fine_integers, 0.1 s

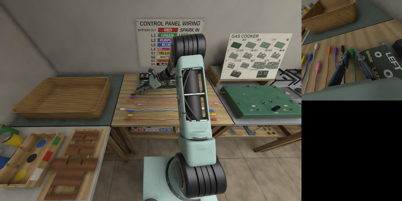R 571 224 22, -1 82 -57, 100 1 0, 21. Base. Camera -3 134 565, 65 0 -76, -1 -100 0
57125,22407,2186,-16340,-16485,-8523,2139,0,0,0

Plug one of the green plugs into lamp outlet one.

57125,22407,1886,-16370,-16493,-8506,2141,-4,4,1
